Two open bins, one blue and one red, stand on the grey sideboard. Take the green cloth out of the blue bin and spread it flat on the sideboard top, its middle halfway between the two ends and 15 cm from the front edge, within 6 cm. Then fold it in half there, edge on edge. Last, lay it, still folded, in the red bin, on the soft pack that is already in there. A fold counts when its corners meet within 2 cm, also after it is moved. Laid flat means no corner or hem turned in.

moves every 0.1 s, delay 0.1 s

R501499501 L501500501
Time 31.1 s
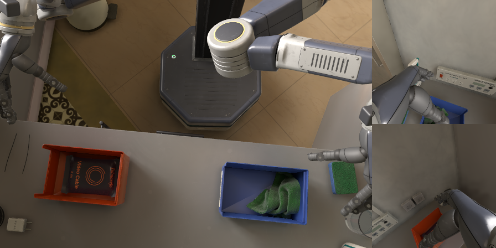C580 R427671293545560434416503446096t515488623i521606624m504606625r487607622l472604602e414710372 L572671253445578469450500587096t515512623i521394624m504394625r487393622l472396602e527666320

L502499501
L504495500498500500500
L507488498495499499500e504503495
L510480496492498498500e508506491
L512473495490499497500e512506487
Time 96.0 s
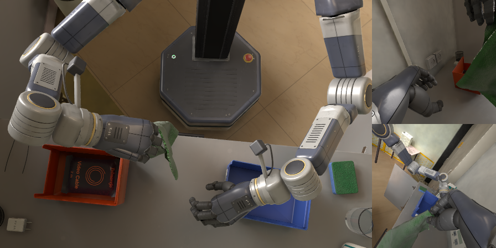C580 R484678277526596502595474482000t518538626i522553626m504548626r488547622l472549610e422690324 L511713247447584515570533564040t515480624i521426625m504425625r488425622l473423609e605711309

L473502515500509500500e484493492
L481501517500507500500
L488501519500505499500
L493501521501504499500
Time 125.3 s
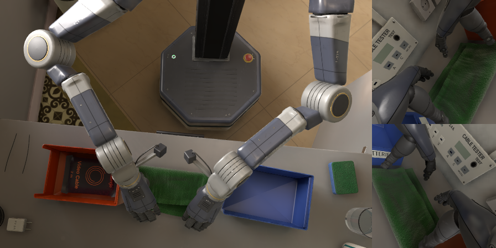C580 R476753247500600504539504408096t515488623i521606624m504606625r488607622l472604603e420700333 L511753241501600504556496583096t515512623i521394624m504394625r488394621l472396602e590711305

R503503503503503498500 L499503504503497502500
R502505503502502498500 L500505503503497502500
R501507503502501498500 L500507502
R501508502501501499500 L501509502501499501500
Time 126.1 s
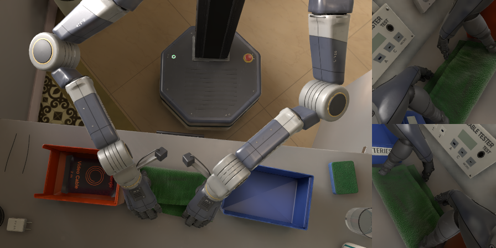C580 R476760248504599509536507407096t515488623i521606624m504606625r488607622l472604603e422703333 L510760243498600510552493585096t515512623i521394624m504394625r488394621l472396602e589713306

R501504501 L501504501
hold
hold
L501500501
hold
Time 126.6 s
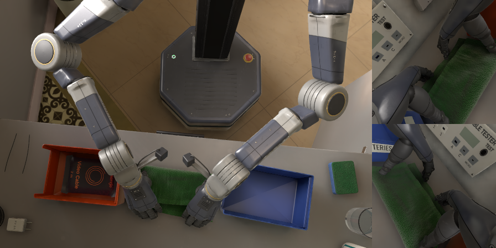C580 R477762248504600509536507407096t515488623i521606624m504606625r488607622l472604603e422704333 L510762243498600509552493585096t515512623i521394624m504394625r488394621l472396602e589713307

Rt500502501i500498501m500498500r500498500l500499500 Li500503501m500501500r500503500l500502501
R501500500 L501500500500501500500t500498500i500502501m500502500r500502500
R501500499501498500500t500503501i500497501m500496500r500497500l500499501 L501500499t500496501i500503501m500504500r500503500l500502501
R500500498t500507502i500499500m500499500r500496500l499499500 L500500498501502500500t500494502i500508502m500504501r500509500l500507504
R501499498500498500500t500512503i500497501m500498501r500496500l499499501 L500500498501503499500t500490503i500511502m500505501r500510500
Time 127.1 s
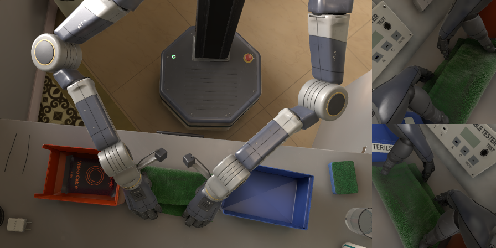C580 R477762247504599510537507407096t515490624i521603625m504603625r488603622l473601604e422704333 L510762242498600509553493585096t515509624i521397625m504397625r488397622l472398604e589713307

R501499498500498501500t500516503i499494502m500497501r500496500 L500500498t500488503i500511501m500505501
R501500498500498501500 L501500498500502500500t500490502
R500500498501498500500t500508500m500498500 L501500498500503500500t500493501i499505500
R500500499501498500500 L501500499501503500500t500495500i499504500m500502500r500501500l501501501
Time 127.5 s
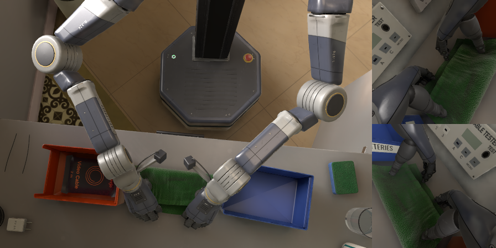C580 R477762246503599510540507409079t515506627i521599626m504601626r488599622l472599605e423704331 L510762241498600510556493582077t515497627i521408626m504402626r488406622l472405607e587712306

R500500499500498500500i500497501m500499500r500499500l500499500 L500500499501503499500
R500500498500498500500t500502500m500498500r500498500l500498501 L500500498500503499500t500497500i500504500m500502500r500502500l500502501
R501501498501498501500i500497501 L500500498500503500500t500497500i500504500m500503500r500503500l500501501
R501500499501497501500m500498500 L501500498501503500500
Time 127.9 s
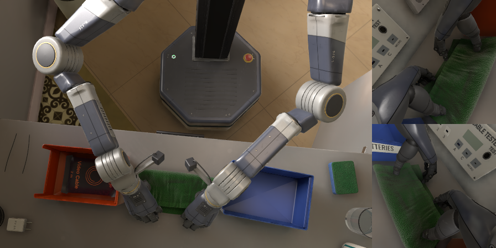C580 R476762245503599510543508410074t515509626i522596627m504599626r488598622l472598606e424704331 L509762240500599510560492580070t515493627i521411626m504404626r488408621l473407608e586711305

R501500499500497500500r500499500 L501500498501503500500t500497499i500503500m500502500r500502500l500501501
R500501498500498500500t500502499 L500500498500503500500i500503500m500502500r500502500l500501501
Ri500499500l500499500 Lt500498499i500503500m500502500r500502500l500503501
R501500500501499501500i499499500m500499500r500499500 Lt500497499i500504499m500504499r500504500l500504501
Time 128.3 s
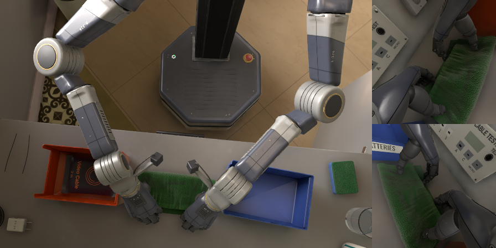C580 R476762244503599510546508412071t515511626i522595627m504597626r488597622l472597606e424703329 L509762239500599511564491577064t515490626i521414626m504407626r488411621l473409609e585710305

Rt500503500i499497500m500497500r500497500l500498501 Lt500498499r500504500l500504500
Rt500504499i499496499m500496499r500496500l500498501 Li500504500m500504500r500506500l500505500
Ri500496499l500497501 Li500505500m500505500r500507500l500506500
Rt500503499i500495499m500496500r500496500l501496502 Lm500505500r500507500l500506500
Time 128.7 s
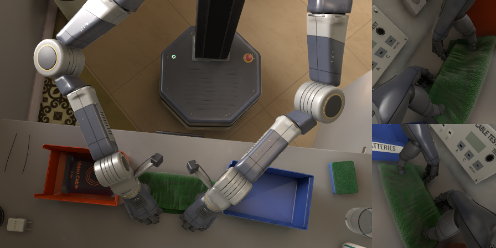C580 R477762244502599511547508412064t515514625i521593627m504594625r488593622l472594607e425703329 L509762239500599511564491577058t515488625i521417625m504412625r488417621l473415609e585710305

Ri500494499m500495500r500493500l500494502 Lt500501499r500505500
Rt500500499m500495500r500492500l500493502 Lm500503500r500504500l500503500
Ri500496500m500495500r500493500l500494501 Li500502500l500503500
Ri500497500m500496500r500495500l500495500 Lr500502500
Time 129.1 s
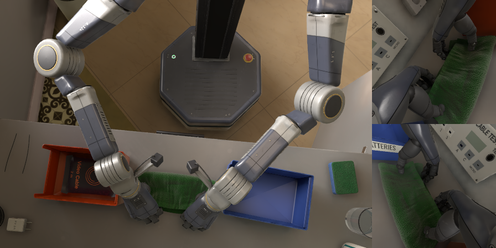C580 R477762244502599511547509412058t516516624i521588625m504589625r488585622l472587609e425703329 L509762239500599511564491577055t516488624i521420625m505417625r488423622l473421609e585710305

Rt500499500 Lt500499500i500502500m499501500r500502500l500502500
Rr500497500l500498500
Rm500499500 Li499502500m500501500
Rl500499500 Lm500501500r500501500l500501500
R501499501501500501500 L501499501501500499500
R501499501502500501500t499499500 L501499500502500498500i500501500m500501500r500501500l500501500
